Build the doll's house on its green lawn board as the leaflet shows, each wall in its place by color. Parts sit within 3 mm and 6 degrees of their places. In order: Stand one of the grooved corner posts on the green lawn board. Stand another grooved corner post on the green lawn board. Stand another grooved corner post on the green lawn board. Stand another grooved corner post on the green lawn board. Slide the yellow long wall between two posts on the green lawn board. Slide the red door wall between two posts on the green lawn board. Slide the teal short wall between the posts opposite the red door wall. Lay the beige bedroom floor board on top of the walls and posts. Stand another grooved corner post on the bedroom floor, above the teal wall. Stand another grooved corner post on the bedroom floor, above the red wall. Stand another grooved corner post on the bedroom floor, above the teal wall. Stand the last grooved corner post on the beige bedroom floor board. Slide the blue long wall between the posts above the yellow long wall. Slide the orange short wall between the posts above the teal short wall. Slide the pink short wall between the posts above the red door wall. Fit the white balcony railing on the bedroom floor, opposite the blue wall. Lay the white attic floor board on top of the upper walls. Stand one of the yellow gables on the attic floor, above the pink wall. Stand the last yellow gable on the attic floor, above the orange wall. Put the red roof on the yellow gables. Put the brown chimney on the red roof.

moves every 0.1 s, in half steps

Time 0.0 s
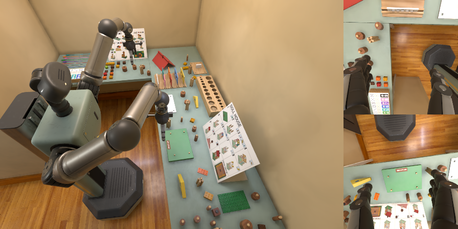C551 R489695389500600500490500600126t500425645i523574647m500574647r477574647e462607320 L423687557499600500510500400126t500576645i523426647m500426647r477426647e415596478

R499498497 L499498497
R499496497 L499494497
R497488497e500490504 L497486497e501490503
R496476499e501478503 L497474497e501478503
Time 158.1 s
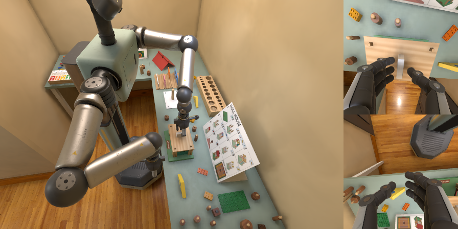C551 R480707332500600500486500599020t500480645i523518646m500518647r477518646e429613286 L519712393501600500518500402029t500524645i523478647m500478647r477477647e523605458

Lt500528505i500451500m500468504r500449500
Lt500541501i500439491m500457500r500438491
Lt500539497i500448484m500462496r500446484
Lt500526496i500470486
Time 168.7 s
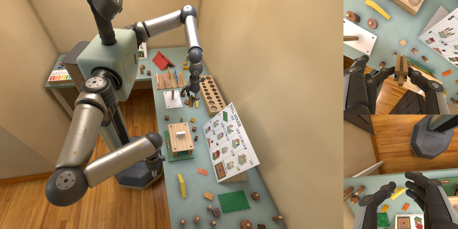C551 R480708332500600500486500599020t500480645i523518646m500518647r477518646e429613286 L535688439500600501554501416019t500520644i523423646m500483646r477423645e524587505

L485482370500534500500
L486482373498532500500
L486482377498530500500
L486484387500526500500
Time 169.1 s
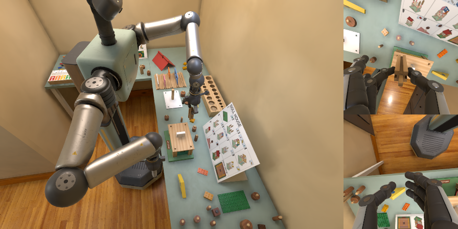C551 R480708332500600500486500599020t500480645i523518646m500518647r477518646e429613286 L533685410500600501532501405019t500520644i523423645m500483646r477423646e524586478

L488484399500522500500
L490486418498518500500
L491488434498514500500
L495492453498510500500
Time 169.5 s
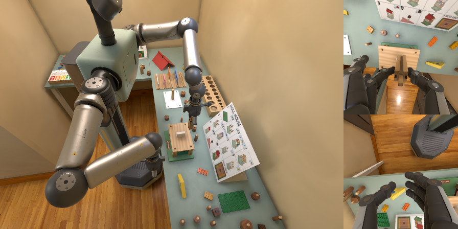C551 R480708332500600500486500599020t500480645i523518646m500518647r477518646e429613286 L531682391499600501518501402019t500520644i523423645m500483646r477423646e519585459

L496494469
L496496485500502500500
hold
L499498504498500498500
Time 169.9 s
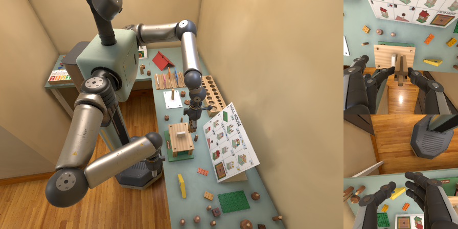C551 R480707332500600500486500599020t500480645i523518646m500518647r477518646e429613286 L530681386499600501515501401019t500520644i523423645m500483646r477423646e518586455

hold
hold
L498498502
hold
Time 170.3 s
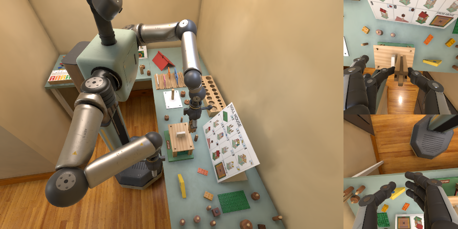C551 R480707332500600500486500599020t500480645i523518646m500518647r477518646e429613286 L531681386500600500516500401019t500520644i523423645m500483646r477423646e518585455

B501497501
L497498504 B505487502
B509475504
B511468506
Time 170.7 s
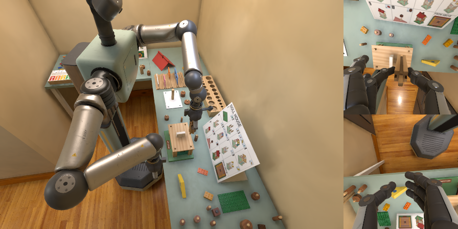C551 R482707328501600499486501599020t500480645i523518646m500518647r477518646e431613280 L532681383500600500516500401019t500520644i523423645m500483646r477423646e519586450

B510471505
B507482503
hold
L494492523498500500500
